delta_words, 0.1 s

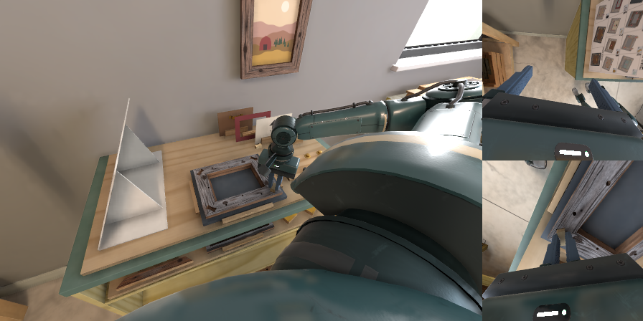R 109 460 391, 0 100 0, -91 0 41, 12. L -580 106 138, -7 94 34, 98 1 19, 110. Base. Head -45 42. Camera 522, 0 67 74, 100 0 0

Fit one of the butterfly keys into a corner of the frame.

R right 1 down 13 near 1 tipaway 0 close 12 L away 1 B500500500 E501500
